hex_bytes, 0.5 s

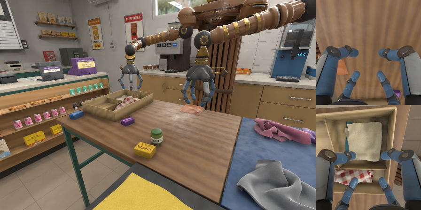R -224 270 1134, -5 100 -7, 98 7 19, 97, tips 0 -58 179, 58 0 179, 0 58 179, -58 0 179. L 204 243 703, 0 100 0, 19 0 -98, 81, tips 0 50 179, 50 0 178, 0 -50 179, -50 0 179. Base. Camera 391, -1 36 93, 100 2 0

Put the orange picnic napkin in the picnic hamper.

58FC807428D97347EE7F28008008008008008008008008007EE8007F980080080080080080095C800800800800800800800800800800800800800800800
